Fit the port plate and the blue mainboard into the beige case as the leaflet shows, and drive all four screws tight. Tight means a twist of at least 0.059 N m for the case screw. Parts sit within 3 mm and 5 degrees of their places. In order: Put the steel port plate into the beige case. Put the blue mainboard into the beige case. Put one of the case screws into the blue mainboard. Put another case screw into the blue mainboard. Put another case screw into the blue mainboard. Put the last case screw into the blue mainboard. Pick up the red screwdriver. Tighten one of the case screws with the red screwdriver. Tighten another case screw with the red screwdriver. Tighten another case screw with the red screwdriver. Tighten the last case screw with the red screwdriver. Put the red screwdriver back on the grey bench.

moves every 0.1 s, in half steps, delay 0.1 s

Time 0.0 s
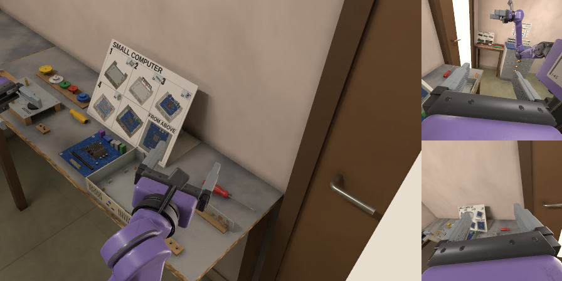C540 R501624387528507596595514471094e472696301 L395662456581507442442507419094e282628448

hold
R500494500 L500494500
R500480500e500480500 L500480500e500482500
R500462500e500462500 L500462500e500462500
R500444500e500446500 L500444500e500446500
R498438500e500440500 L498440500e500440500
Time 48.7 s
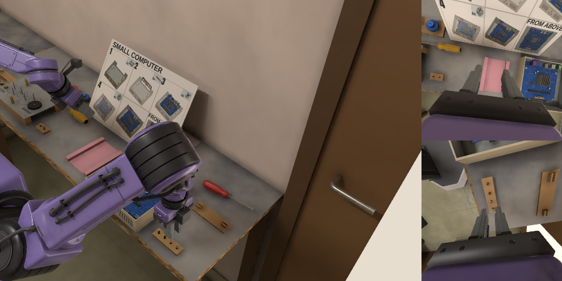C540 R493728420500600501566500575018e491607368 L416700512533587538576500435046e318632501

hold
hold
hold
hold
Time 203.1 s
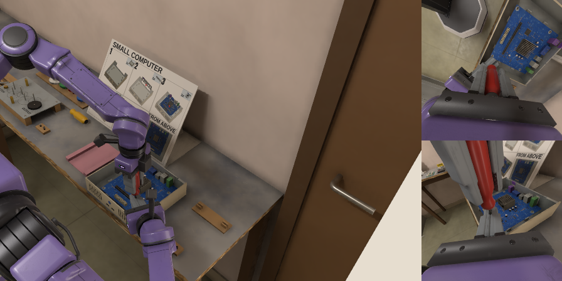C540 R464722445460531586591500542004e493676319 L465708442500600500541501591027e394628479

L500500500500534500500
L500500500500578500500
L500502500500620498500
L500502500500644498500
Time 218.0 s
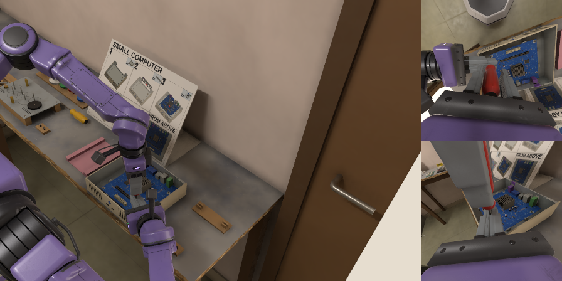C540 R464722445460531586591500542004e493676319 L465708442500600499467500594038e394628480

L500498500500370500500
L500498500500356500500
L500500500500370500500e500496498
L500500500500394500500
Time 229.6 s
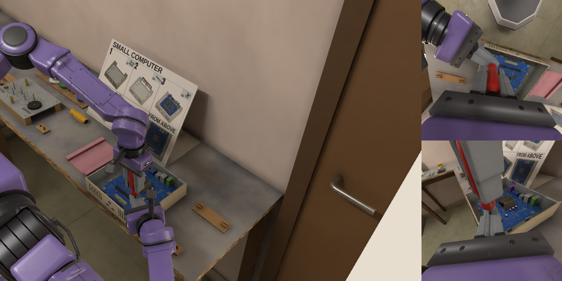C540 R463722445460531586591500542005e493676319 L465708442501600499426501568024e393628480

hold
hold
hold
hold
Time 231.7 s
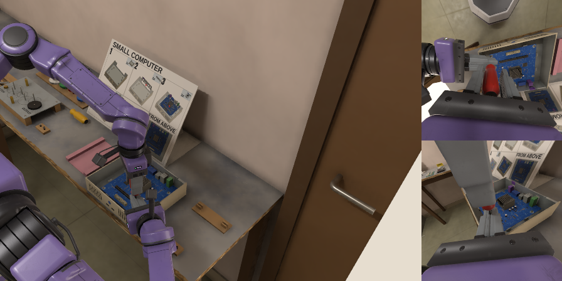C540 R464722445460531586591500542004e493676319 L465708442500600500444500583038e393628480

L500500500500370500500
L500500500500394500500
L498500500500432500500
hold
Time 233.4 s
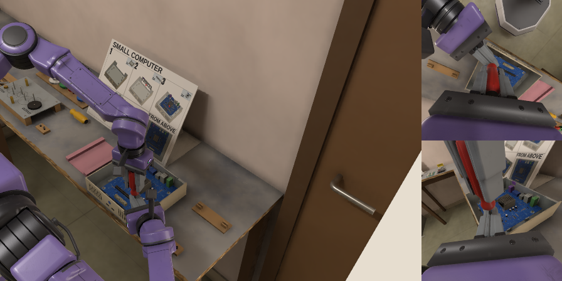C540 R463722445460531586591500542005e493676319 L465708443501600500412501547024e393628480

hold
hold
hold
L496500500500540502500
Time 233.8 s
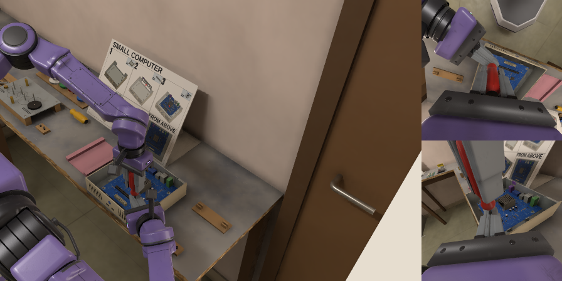C540 R463722445460531586591500542004e493676319 L465708443501600500414501551024e393628480

L496500500500572502500
L496500500500572502500
L496500500502548502500
hold
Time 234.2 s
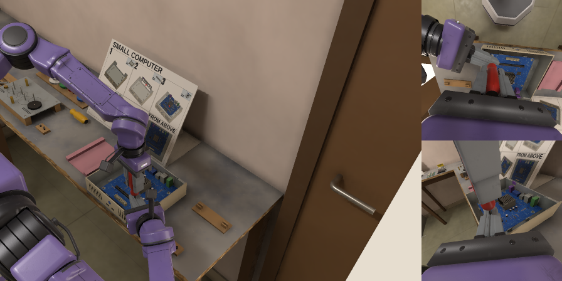C540 R463722445460531586591500542005e493676319 L465708442501600499433501574024e393628480

hold
hold
hold
L496502502500540504500
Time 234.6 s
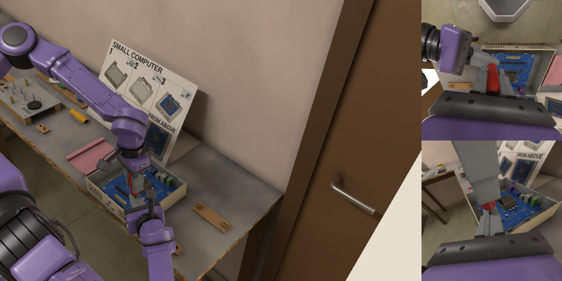C540 R463722445460531586591500542004e493676319 L465708442502600500437501578024e393628480

L496502502500572504500
L496500502500572504500
L496500502502548502500
hold
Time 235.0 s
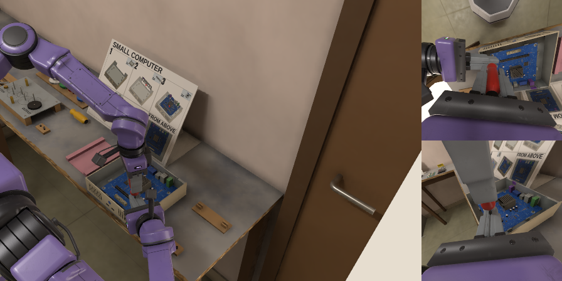C540 R463722445460531586591501542005e493676319 L465708442501600499464501593024e393628480

hold
L498500502502502504500
hold
hold
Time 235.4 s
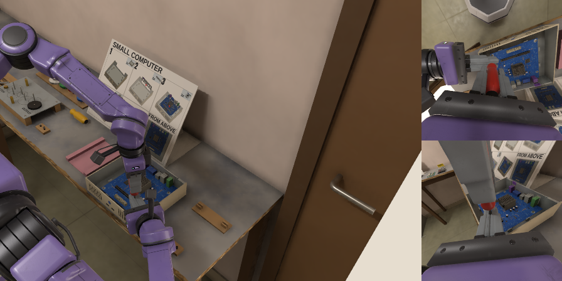C540 R463722445460531586591500542004e493676319 L465708442501600499467501595024e393628480

hold
L496502502502500502515
L496502502502500502514
hold
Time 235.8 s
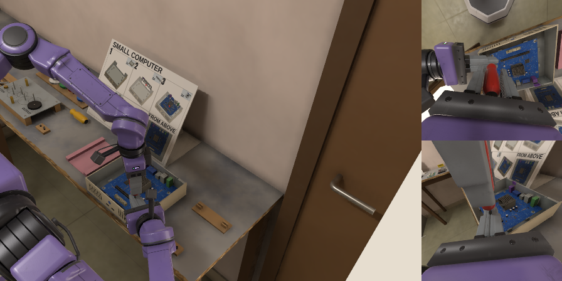C540 R463722445460531586591501542004e493676319 L465708442501600500467501594039e393628480

L500500500500500502500
L500498500500492502500
L500498500500454500500
L500498500500410500500
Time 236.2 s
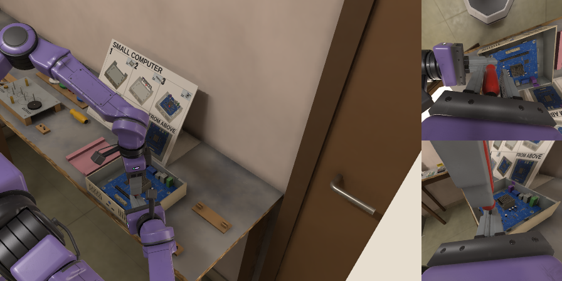C540 R464722445460531586591500542004e493676319 L465708443500600500466500594038e393628480

L500498500500372500500e500494498
L500500500500358500500
L500500500500370500500
L500500500500394500500
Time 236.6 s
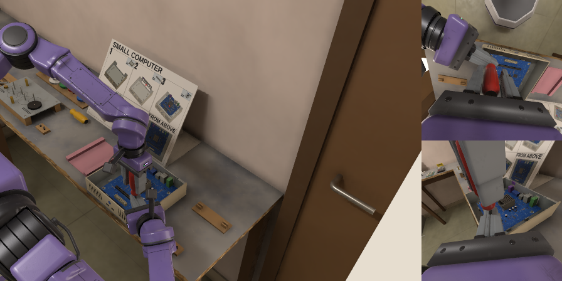C540 R464722445460531586591500542004e493676319 L465708443500600500412500548038e394628480

L500500500500430500500
hold
hold
hold
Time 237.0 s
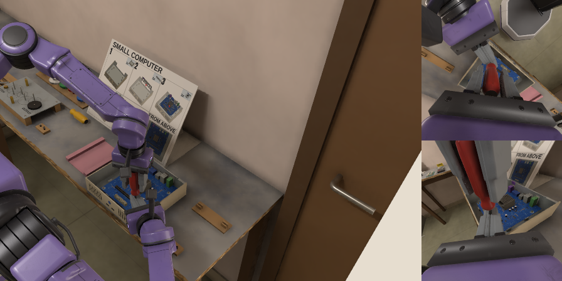C540 R464722445460531586591500542004e493676319 L465708443500600500402500520038e393628480

hold
L498500500500500500474
hold
hold
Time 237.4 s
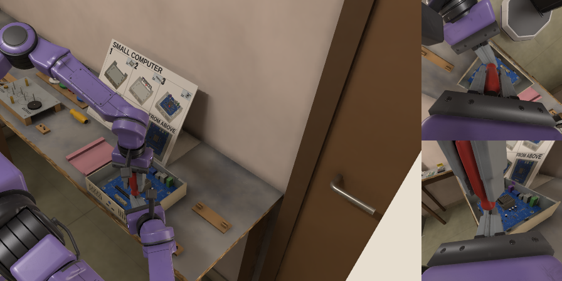C540 R464722445460531586591500542005e493676319 L465708443501600500402501519024e393628480

hold
L498498500500506502500
L498500500500538502500
L498500500500570502500
L498500500500570502500
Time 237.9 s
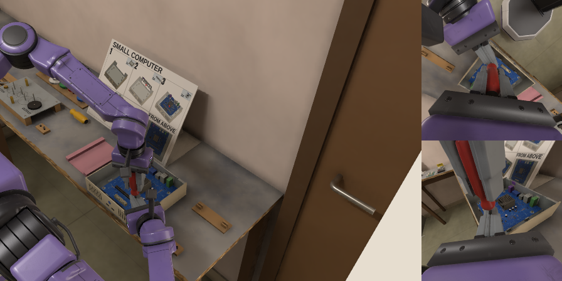C540 R464722445460531586591500542004e493676319 L465708443501600500403501523024e393628480

hold
hold
hold
hold
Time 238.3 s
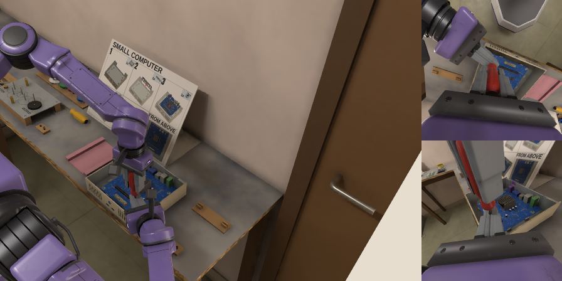C540 R463722445460531586591500542004e493676319 L465708443501600500414501551024e393628480

hold
L496500500500540502500
L496500500500572502500
L496502500500574502500
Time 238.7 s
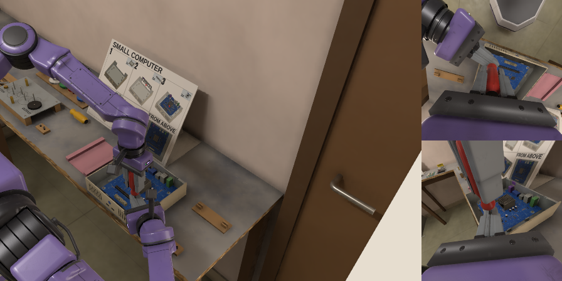C540 R463722445460531586591500542005e493676319 L465708442501600499418501558024e393628480

hold
hold
hold
L496500502
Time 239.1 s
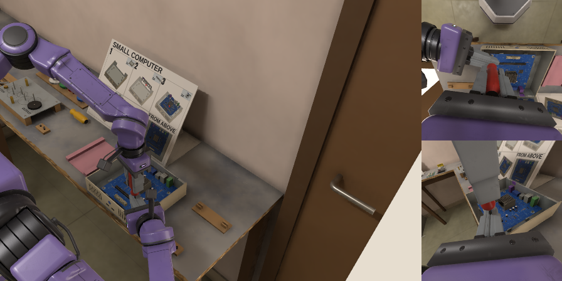C540 R463722445460531586591500542005e493676319 L465708442501600499437501577024e393628480

hold
L496500502502506502500
L496500502502540502500
L496500502502570502500
L496500502502570504500
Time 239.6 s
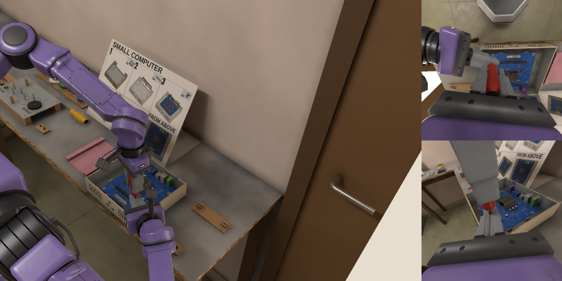C540 R463722445460531586591500542005e493676319 L465708442502600499444501583024e393628480

hold
hold
L496500502
hold
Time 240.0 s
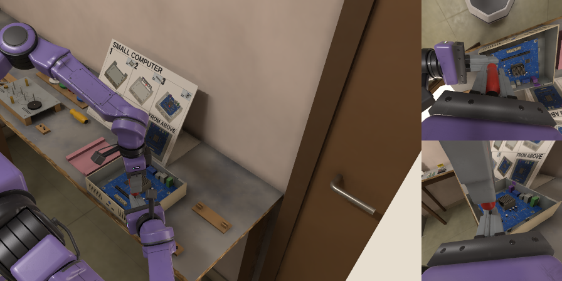C540 R463722445460531586591500542004e493676319 L465708442501600499467501594024e393628480

hold
L496500502502500504514
hold
hold
hold
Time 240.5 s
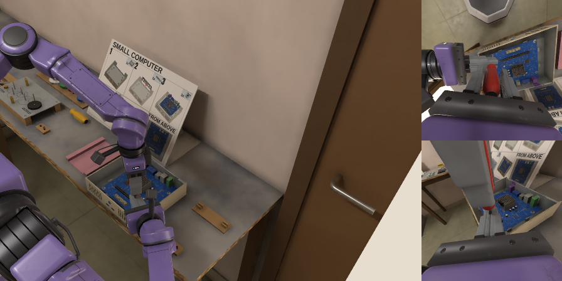C540 R463722445460531586591500542004e493676319 L465708442500600500467501594038e393628480

hold
L500500500500468500500
L500500500500422500500
L500500500500380500500e498494498
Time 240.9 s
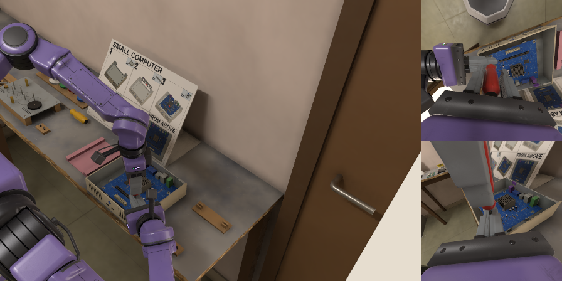C540 R463722445460531586591500542004e493676319 L465708443500600500461500592038e394628480

L500500500500358500500
L500500500500364500500
L500498500500384500500
L500500500500420500500
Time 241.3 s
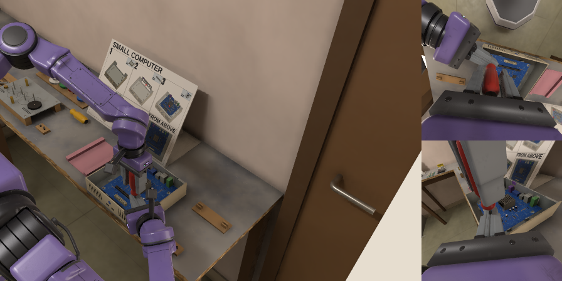C540 R463722445460531586591500542004e493676319 L465708443500600500415500552038e394628479

L500500500500454500500
L500500500
hold
hold
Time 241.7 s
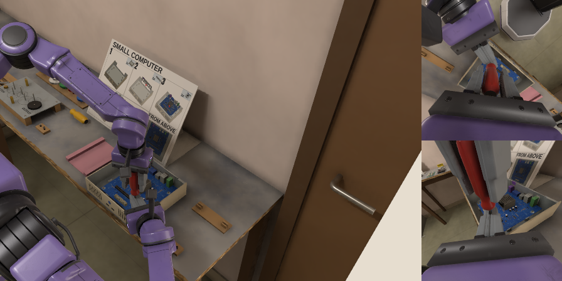C540 R463722445460531586591500542004e493676319 L465708443500600500402500520038e393628479

L500500500500500500474
hold
hold
hold
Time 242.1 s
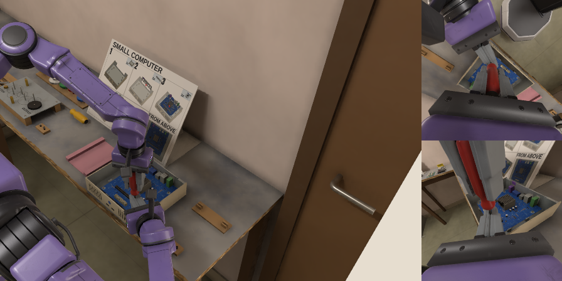C540 R463722445460531586591500542004e493676319 L465708442501600500402501519024e393628480

L498500500500502502500
L498500500500528502500
L498502500500564500500
L498502500500572500500
L498502500500554502500
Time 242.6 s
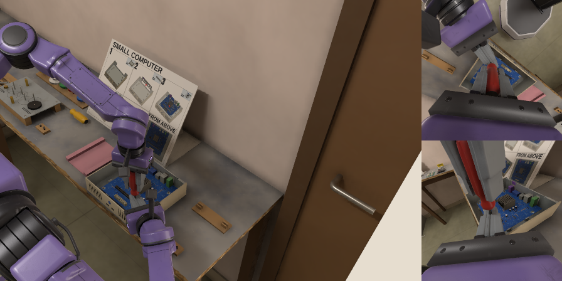C540 R464722445460531586591500542005e493676319 L465708442501600500406501535024e393628480

hold
hold
hold
L496500500502502502500
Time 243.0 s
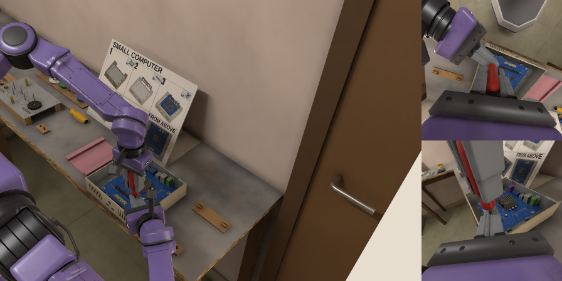C540 R464722445460531586591500542005e493676319 L465708442501600499414501551024e393628480

hold
hold
L498500502500540502500
L498500502500572502500
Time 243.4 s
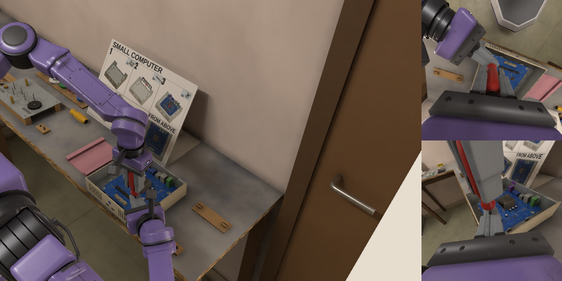C540 R463722445460531586591500542004e493676319 L465708442502600500414501551024e393628480

L498500502500572502500
L498500502502548504500
L496500502502522504500
hold
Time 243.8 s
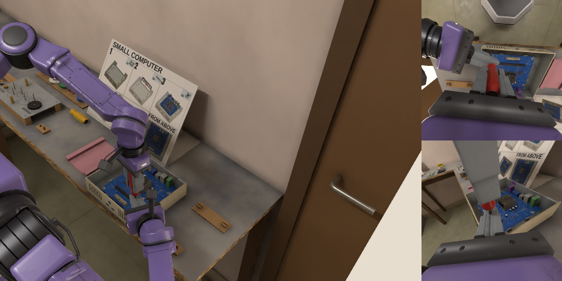C540 R463722445460531586591500542005e493676319 L465708442502600499434502575024e393628480

hold
hold
L496500502502538504500
L496500502502570502500
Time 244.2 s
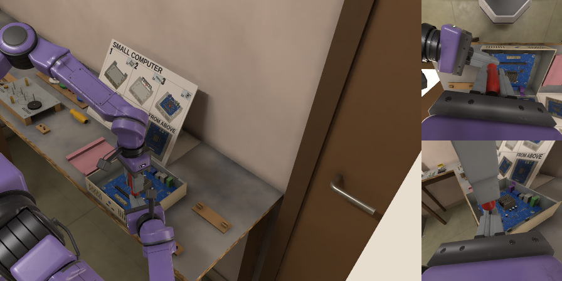C540 R463722445460531586591500542004e493676319 L465708442502600499437502578024e393628480

L496500502502572502500
L496502502502548504500
L496502502502522504500
hold
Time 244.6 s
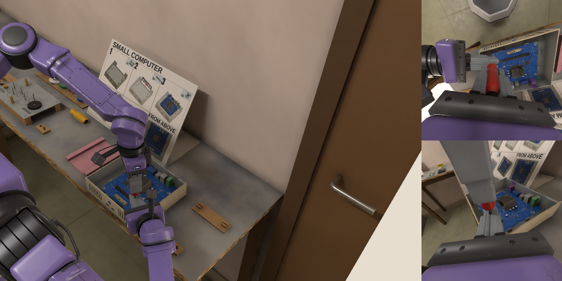C540 R463722445460531586591500542005e493676319 L465708442502600499464502593024e393628480

hold
hold
L496500502502500504514
hold
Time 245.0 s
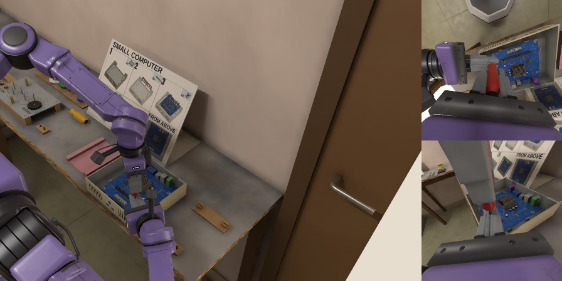C540 R463722445460531586591500542004e493676319 L465708442501600499467502594033e393628480

L498500502
hold
L500500500502494500500
L500498500500456500500
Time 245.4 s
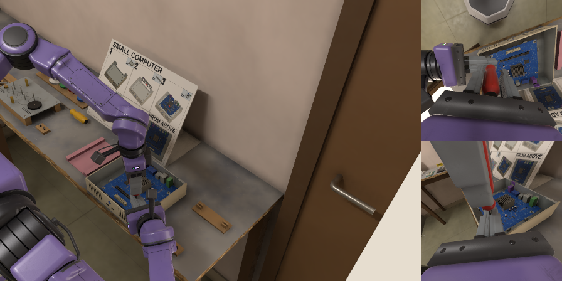C540 R464722445460531586591500542004e493676319 L465708442500600499467500594038e393628480

L500498500500410500500
L500498500500372500500e500496498
L500500500500356500500
L500500500500370500500
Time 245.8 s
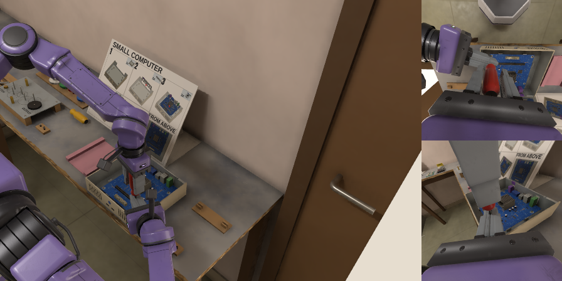C540 R464722445460531586591500542004e493676319 L465708443500600500422500563038e393628480

L500500500500394500500
L500498500500432500500
L498498500500462500500
hold
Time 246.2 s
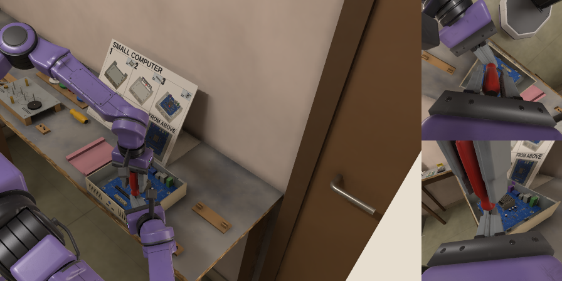C540 R464722445460531586591500542004e493676319 L465708443500600500403500523038e393628480

L498500500
hold
L500500502500500500474
hold
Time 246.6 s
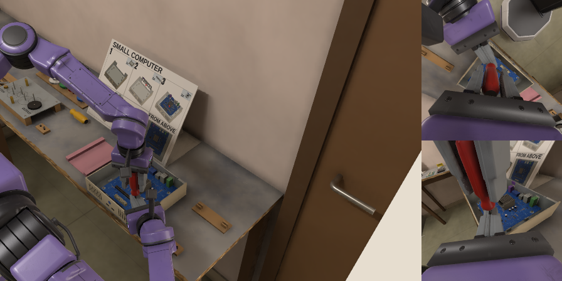C540 R464722445460531586591500542004e493676319 L465708442501600500402501519038e393628480

hold
L498500500
L498500500500508502500
L498500500500540502500
L498502500500570502500
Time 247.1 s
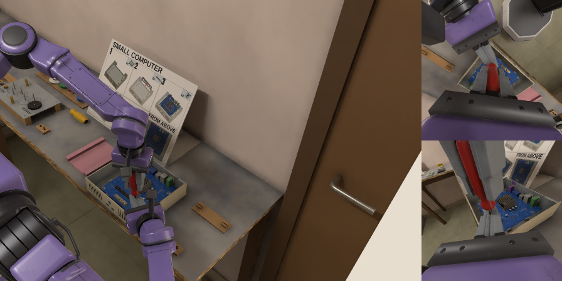C540 R463722445460531586591500542004e493676319 L465708443501600500402501519024e393628480

L498502500500568502500
L498502500500546502500
hold
hold
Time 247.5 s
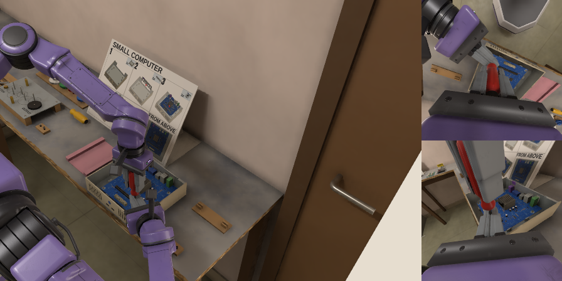C540 R463722445460531586591500542005e493676319 L465708443501600499413501548024e393628480

hold
hold
L496500500502540502500
L496500500502572502500
